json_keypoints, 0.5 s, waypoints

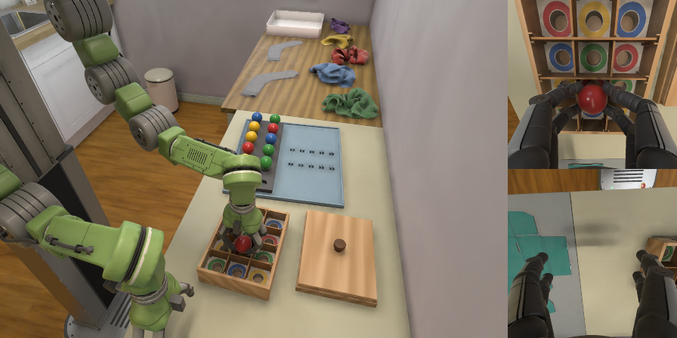R 459 -294 147, 0 0 -100, 0 100 0, 126, tips 18 -74 147, 18 74 147, -18 74 147, -18 -74 147. L 542 -35 83, -1 0 -100, 100 -6 -1, 27, tips 19 21 146, 18 -21 146, -18 -22 146, -18 22 146. Base. Camera 679 -495 784, -17 72 -67, 97 23 0
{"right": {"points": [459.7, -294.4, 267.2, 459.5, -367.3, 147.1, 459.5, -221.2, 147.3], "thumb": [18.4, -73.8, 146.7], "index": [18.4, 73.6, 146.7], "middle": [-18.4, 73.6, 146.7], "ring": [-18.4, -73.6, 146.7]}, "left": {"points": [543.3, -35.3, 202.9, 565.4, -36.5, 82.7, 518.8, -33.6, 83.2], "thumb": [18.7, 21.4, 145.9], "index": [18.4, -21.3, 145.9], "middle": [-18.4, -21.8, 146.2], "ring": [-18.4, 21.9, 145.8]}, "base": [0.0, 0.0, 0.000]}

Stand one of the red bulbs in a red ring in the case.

{"right": {"points": [459.3, -294.2, 267.3, 459.2, -367.2, 147.3, 459.2, -221.1, 147.4]}, "left": {"points": [542.9, -35.2, 196.1, 567.6, -36.8, 75.9, 516.5, -33.7, 76.3], "thumb": [18.8, 24.4, 145.9], "index": [18.4, -24.0, 146.0], "middle": [-18.4, -24.3, 146.1], "ring": [-18.4, 24.2, 146.0]}}
